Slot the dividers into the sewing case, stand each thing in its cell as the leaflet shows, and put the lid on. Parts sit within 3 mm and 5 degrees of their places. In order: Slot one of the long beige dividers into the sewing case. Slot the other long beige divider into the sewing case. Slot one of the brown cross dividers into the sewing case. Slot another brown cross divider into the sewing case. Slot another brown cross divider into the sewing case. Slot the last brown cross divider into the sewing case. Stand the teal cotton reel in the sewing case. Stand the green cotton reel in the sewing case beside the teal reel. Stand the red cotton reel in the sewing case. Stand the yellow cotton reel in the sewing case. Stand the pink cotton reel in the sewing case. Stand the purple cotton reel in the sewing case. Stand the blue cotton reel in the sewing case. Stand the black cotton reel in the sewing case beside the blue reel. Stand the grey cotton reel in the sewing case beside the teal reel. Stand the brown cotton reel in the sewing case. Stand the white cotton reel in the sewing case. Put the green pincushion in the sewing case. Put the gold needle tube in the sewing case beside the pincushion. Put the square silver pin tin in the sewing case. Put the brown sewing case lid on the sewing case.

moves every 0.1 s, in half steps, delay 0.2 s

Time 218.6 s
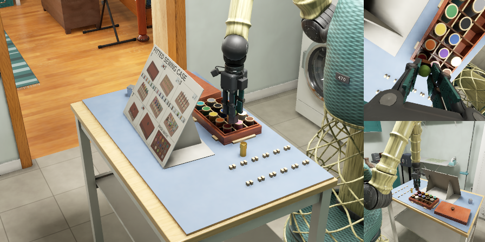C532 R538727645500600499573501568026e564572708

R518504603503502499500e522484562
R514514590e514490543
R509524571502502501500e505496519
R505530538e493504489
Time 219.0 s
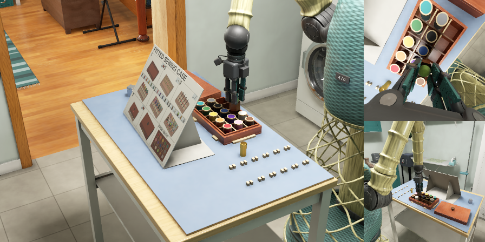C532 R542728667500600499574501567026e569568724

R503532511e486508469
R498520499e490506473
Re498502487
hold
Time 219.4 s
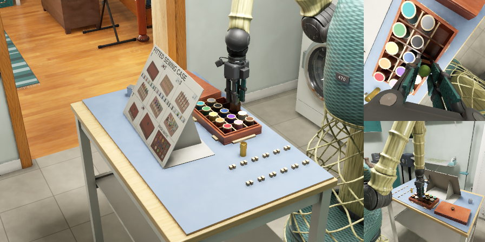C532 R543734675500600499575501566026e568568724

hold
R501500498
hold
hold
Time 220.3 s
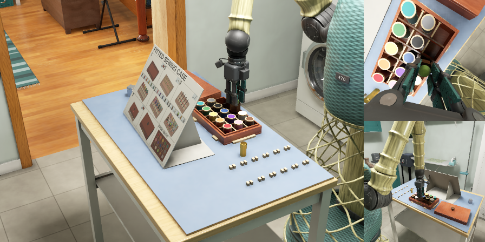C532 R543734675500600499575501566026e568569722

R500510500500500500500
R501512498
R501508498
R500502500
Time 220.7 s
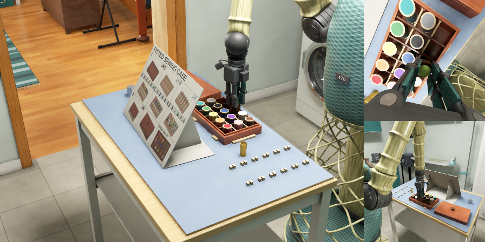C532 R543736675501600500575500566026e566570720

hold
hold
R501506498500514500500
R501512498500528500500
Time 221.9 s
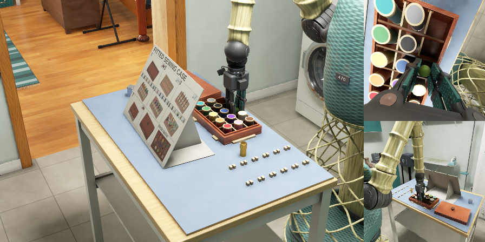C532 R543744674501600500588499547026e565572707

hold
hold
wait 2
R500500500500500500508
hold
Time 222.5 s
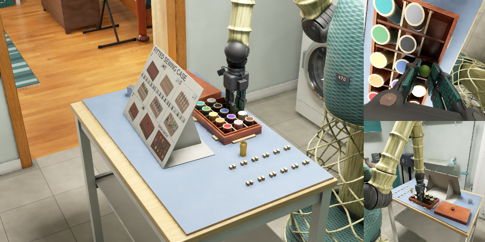C532 R543744674501600500588500547026e564573707

hold
hold
hold
hold
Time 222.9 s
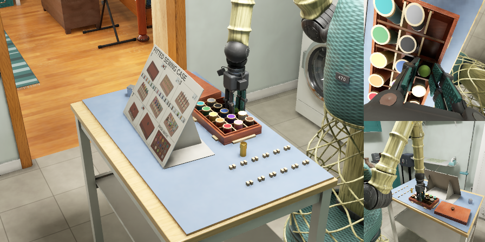C532 R543744674501600500588500547034e564573707

R503480499
R501460494e523480544
R502456473e522482534
R503464448500502500500e517490503
R502480422e509500468
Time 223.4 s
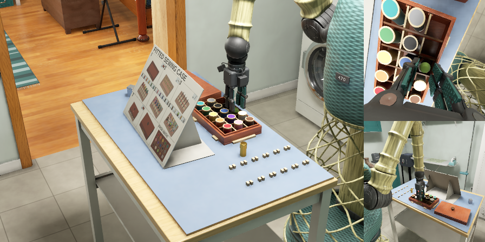C532 R543738673500600499588500547034e567570712

R502494406e498510448
R504500403e496516440
R504500403e496516440
R504500403e498518441
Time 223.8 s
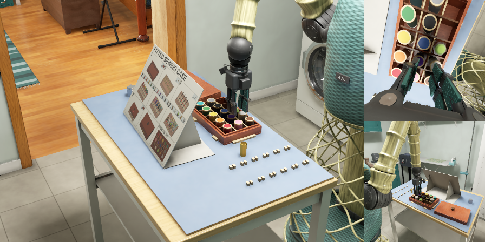C532 R543735656500600500589500546034e570570706

R504502403e497520442
R502502402e499522443
R502502406499500502500e500522444
R503502416
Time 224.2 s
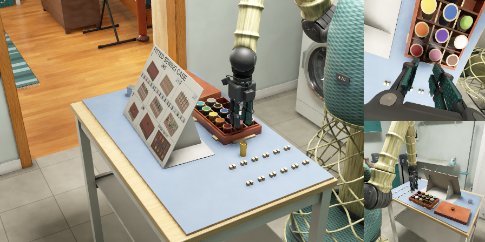C532 R544735634501600500589499546034e569574693

R504504430
R501510454
R500514477
R501510491
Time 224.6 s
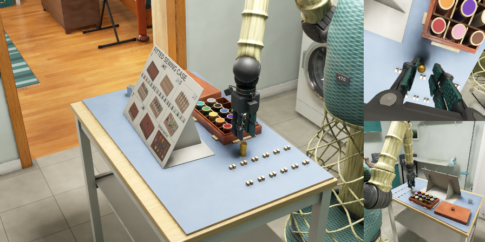C532 R545735617500600501589500546034e570578681

hold
hold
hold
hold
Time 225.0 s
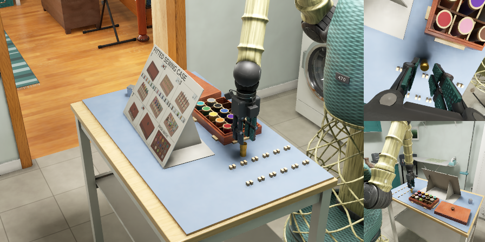C532 R545737615500600500589500546034e570580678

hold
R500516500
R499534502
R500536500
R500526500
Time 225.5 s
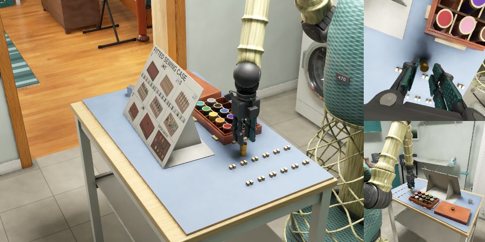C532 R545740616500600500589500546034e569581677

R502514501
R500504500
hold
hold
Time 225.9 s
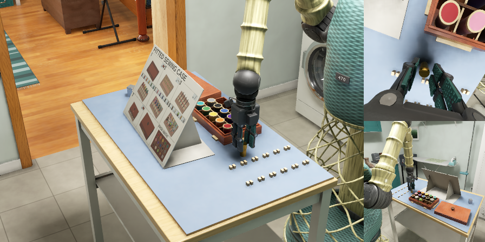C532 R545745616500600500589500546034e568584673

R500498500500500500483
hold
hold
hold
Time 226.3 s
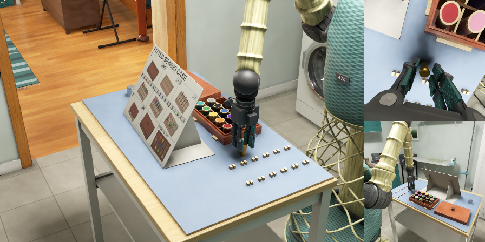C532 R544745616500600500589500546028e568584673

hold
R503500499500500500495
hold
hold
R500500500
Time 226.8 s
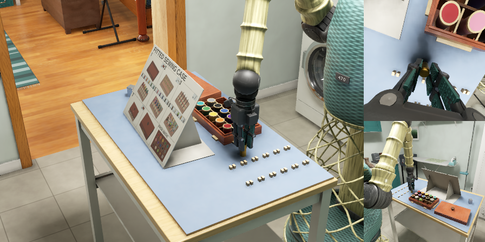C532 R545745616500600500589500546021e568584673

hold
hold
hold
R499502502
Re491502504
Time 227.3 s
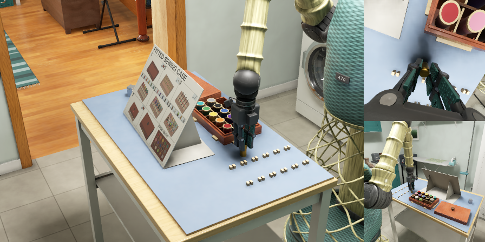C532 R545745616500600500589500546021e568584673

hold
hold
R500502500
R500490500
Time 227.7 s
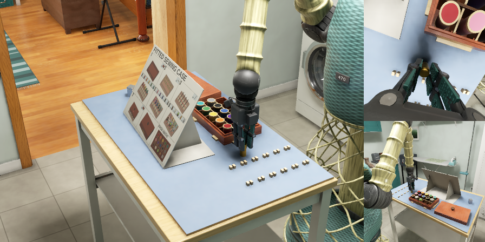C532 R545745616500600500589500546021e567584673

R500470500
R499448509
R498432527
R494434550e511458581
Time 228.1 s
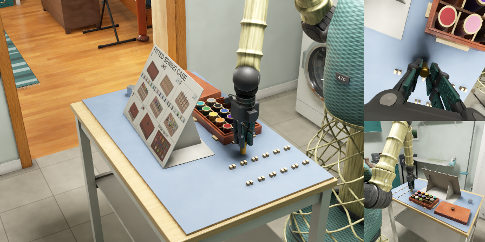C532 R544740616500600500589500546021e568582675

R492448577
R488466595501500498500
R489480601
R491490602e500480579
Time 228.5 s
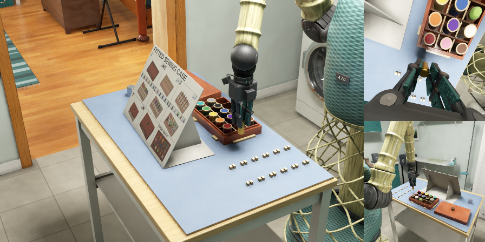C532 R543728629500600499589500546021e571573691

R490496603e499484576
R487500604e501486573
R487500604
R490502603
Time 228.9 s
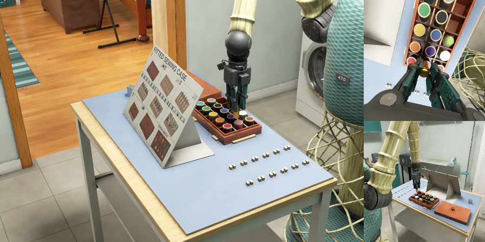C532 R541726651500600499589500546021e571569709

R490504603
R489512598e497498563
R488520591e490504552
R491536567500500500500e483508513
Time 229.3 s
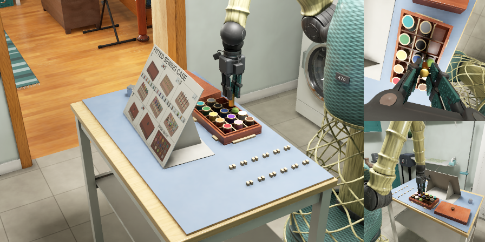C532 R538726674500600499589500546021e572566725

R496552530e468516463
R500558504e463522436
R499552497e467522439
R500540500e473520456
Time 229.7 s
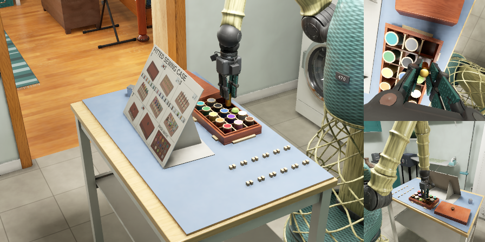C532 R537736685501600499589500546021e568568730

R502528501e481514470
R502516501
hold
hold
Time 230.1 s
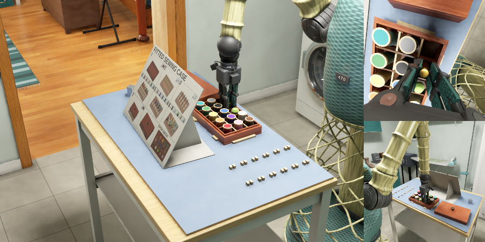C532 R537743685501600499589500546021e561573719

hold
hold
hold
R498504499500500500514
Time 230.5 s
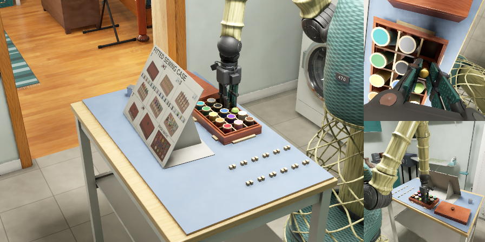C532 R537744685500600499589500546021e561573719

hold
hold
hold
hold
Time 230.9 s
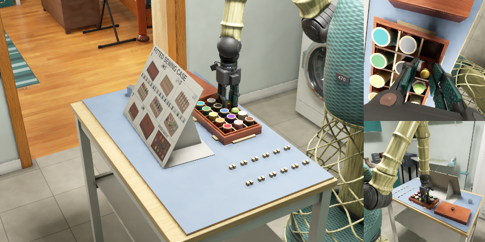C532 R537744685500600499589500546035e561573719

hold
R502480501
R499458502
R485446514500498500500
R464448530500494500500e515490592
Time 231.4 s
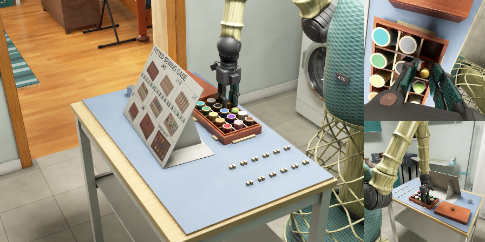C532 R537742685501600499589500546035e562572720

R440464546500488500500e497504600
R427482557501486498500e485518593
R422490561503486499500e480526586
R422492561502486501500e480528581
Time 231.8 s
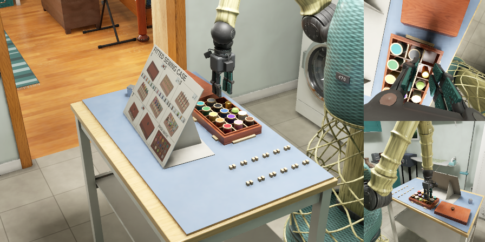C532 R529732691500600499586500550035e566570739

R423492564502486501500e481528575
R422496565502486501500e482530570
R420498564502486501500e482532566
R421498563502484501500e482534562
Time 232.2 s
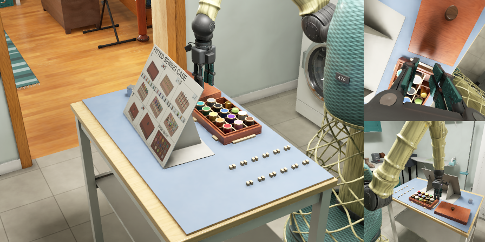C532 R512730705501600499580500559035e561576759

R423496564502484501500e484536558
R423498564502486501500e482536554
R421500560501486503500e480540549
R416502555501484503500e476542541
